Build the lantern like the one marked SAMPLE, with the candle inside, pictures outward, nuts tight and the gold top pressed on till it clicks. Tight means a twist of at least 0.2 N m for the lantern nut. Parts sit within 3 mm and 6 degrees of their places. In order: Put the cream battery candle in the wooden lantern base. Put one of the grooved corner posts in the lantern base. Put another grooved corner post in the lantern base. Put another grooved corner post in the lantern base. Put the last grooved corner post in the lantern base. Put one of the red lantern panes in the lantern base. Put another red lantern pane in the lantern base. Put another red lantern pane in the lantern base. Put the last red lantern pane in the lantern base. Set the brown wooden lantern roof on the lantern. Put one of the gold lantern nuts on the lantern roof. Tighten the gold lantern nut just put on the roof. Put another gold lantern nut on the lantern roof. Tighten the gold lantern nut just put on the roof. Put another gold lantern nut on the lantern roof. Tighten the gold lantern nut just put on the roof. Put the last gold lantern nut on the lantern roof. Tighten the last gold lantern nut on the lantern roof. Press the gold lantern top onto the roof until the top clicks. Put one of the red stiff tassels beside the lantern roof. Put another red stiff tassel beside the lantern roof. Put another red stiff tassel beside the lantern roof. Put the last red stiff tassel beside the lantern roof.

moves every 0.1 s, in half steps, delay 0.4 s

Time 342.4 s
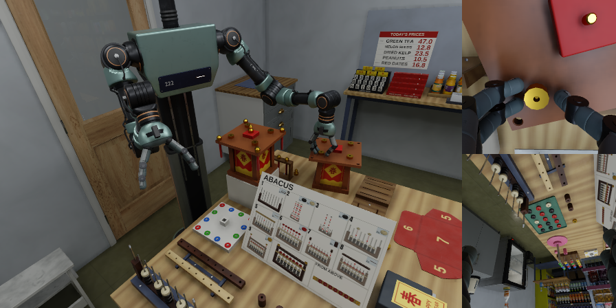C531 R449601394528583451587500550126t500425646i512574647m488574647e406613468 L589652492500600500579500439031t500524645i512476646m488476646e543602556

L496498504500386500500
L496498504500386500500
L496496504500386500500
L496496501500382500500
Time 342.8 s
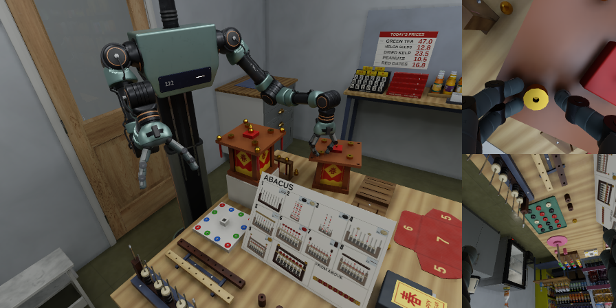C531 R449601394528583451587500550126t500425646i512574647m488574647e406613467 L589651492500600500597500526032t500525645i512476646m488476646e543602557

L496498501500386500500
L494498500500384500500
L494498500500384500500
L496498501500386500500
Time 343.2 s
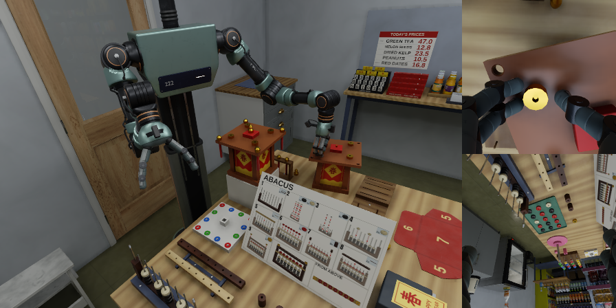C531 R449601394528583451587500550126t500425646i512574647m488574647e406613467 L589652493500600500555500584032t500525645i512476646m488476646e543602558

L496496501500384500500
L494496500500384500500
L496498499500384500500
L496498499500386500500
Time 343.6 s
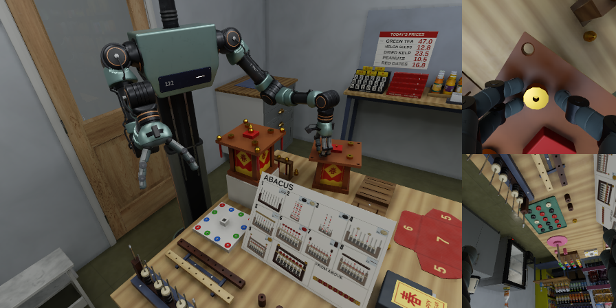C531 R449601394528583451587500550126t500425646i512574647m488574647e406613467 L588652492500600500475500597032t500525645i512476646m488476646e543602558

L496498499500384500500
L497496497500384500500
L499498499500382500500
L499498499500386500500
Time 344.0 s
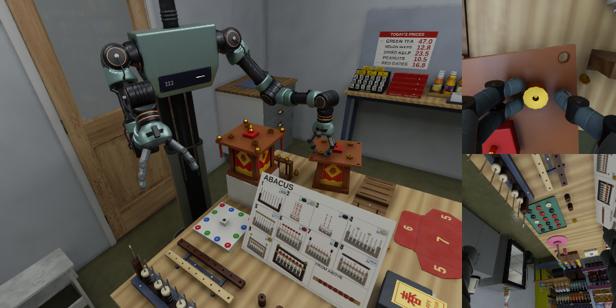C531 R449601394528583451587500550126t500425646i512574647m488574647e406613467 L588652492500600500407500538032t500525645i512476646m488476646e543603557

L499498499500384500500
L500496500500384500500
L500498500500384500500
L500498500500384500500t500497500i500504500m500504500
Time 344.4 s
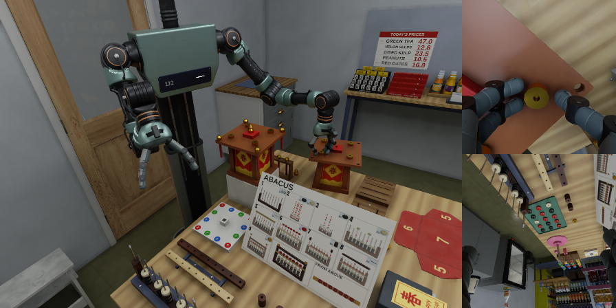C531 R449601394528583451587500550126t500425646i512574647m488574647e406613467 L588651492500600500406500467032t500525645i512476646m488476646e543603557

L499498501500384500500t500489500i500511500m500511500
L500498503501390499500t500496500i500502500m500502500
L500498503501432499500t500490497i500508498m500508498
L499498501500472500500t500478489i500518492m500518492
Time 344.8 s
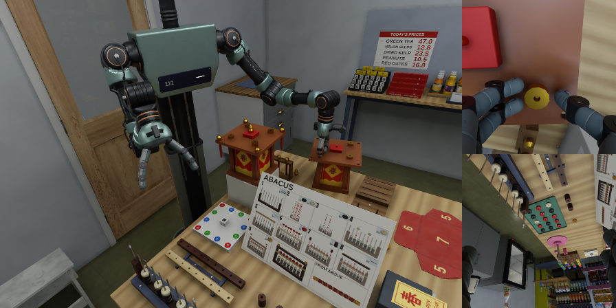C531 R449601394528583451587500550126t500425646i512574647m488574647e406613467 L588652491500600500462500408032t500525645i512476646m488476646e543603556

Lt500465479i500529486m500529486
Lt500465477i500529485m500529485
L496494501500508500500t500465477i500528486m500529485
L496494501499548499500
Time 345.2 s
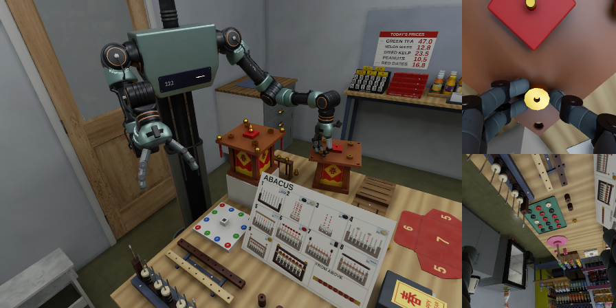C531 R449601394528583451587500550126t500425646i512574647m488574647e406613467 L589652491500600500531500405019t500518645i512482646m488482646e543603556

L494494503499590499500t500466478m500529485
L494494503499612499500
L494494503500614500500
L494494503500616500500
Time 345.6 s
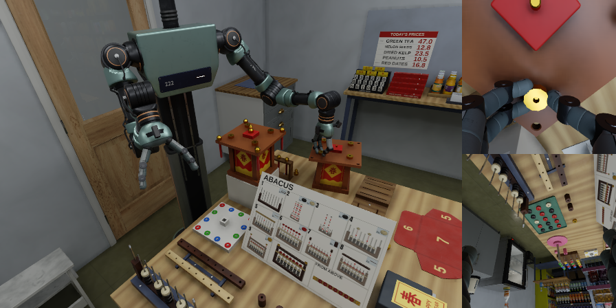C531 R449601394528583451587500550126t500425646i512574647m488574647e406613467 L589652491500600500531500405013t500515643i512486645m488485645e543603556

L493494504500616500500
L494494506500616500500
L494494506500618500500
L497494506500616500500
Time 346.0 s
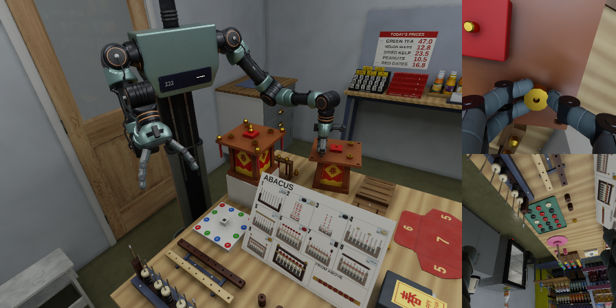C531 R449601394528583451587500550126t500425646i512574647m488574647e406613467 L588652491500600500461500408012t500515643i512486645m488485645e543603556

L497494506500616500500
L497494506500618500500
L499496504499614501500
L501496504499616501500
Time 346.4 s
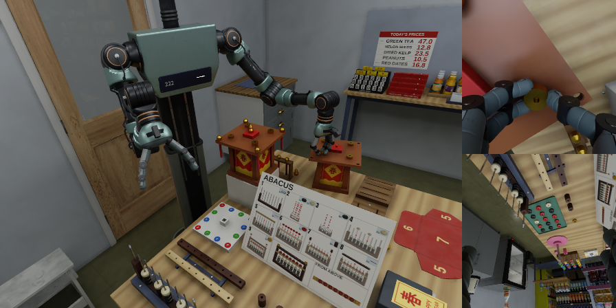C531 R449601394528583451587500550126t500425646i512574647m488574647e406613468 L588652492500600500406500467012t500515643i512486645m488485645e542603557

L501496504500616500500
L501498504500618500500
L503498503500614500500
L501498501500602500500
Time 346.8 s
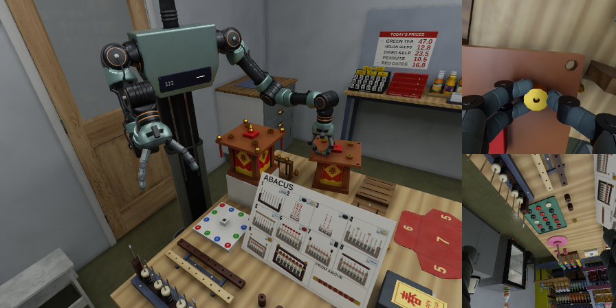C531 R449601394528583451587500550126t500425646i512574647m488574647e406613468 L588652492500600500412500548012t500515643i512486645m488485645e543603558

L501498501500588500500
L501498501500578500500
L501498501500576500500
L501498501501574499500
